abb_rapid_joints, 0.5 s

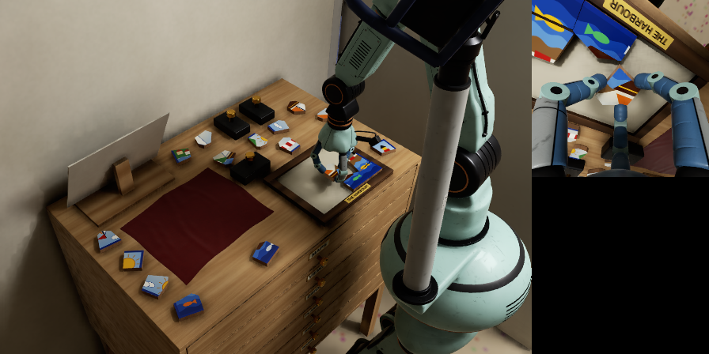R joints -5 11 142 1 23 -86, 289 27 58, -1 1 -100, 0 100 1, 39, tips 0 -27 147, 24 13 147, -24 14 147. Torso joints 314. Base. Camera -338 895 1027, 52 -51 -69, -70 -71 0
MoveAbsJ [-4.7,10.6,142.1,0.5,23.2,-85.7], vmax, fine, tool0;
g_MoveTo 38.7;
Set_thumb [0.0,-26.7,146.8];
Set_index [23.9,13.4,146.6];
Set_middle [-24.0,14.2,146.9];
Set_torso [314.4];
Set_base [0.0,0.0,0.0];

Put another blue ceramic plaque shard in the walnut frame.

MoveAbsJ [6.2,12.6,141.4,0.8,22.0,-91.7], vmax, fine, tool0;
g_MoveTo 24.1;
Set_thumb [0.0,-21.3,145.0];
Set_index [17.0,9.6,143.8];
Set_middle [-16.3,9.6,143.9];
Set_base [-0.1,-0.1,0.0];
